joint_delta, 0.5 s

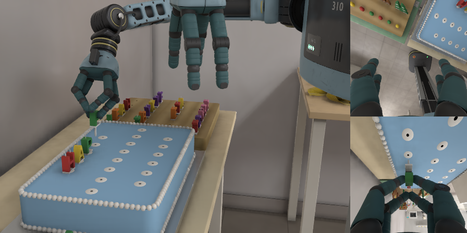R joints 87 45 -92 83 -72 55 55, 594 -125 1023, 24 54 -81, -92 40 0, 8, tips 18 -11 130, 19 13 130, -19 5 128, -19 -5 128. L joints 130 50 -109 100 -64 98 -42, 452 225 1185, 0 0 -100, 0 -100 0, 112, tips 19 66 131, 19 -66 131, -19 -66 131, -19 66 131. Torso joints 747. Base. Camera 603 815 1314, -19 -93 -31, -98 20 1

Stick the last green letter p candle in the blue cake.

R476489494486493477489492t500517492i500470482m500479487r500521487 B500500500
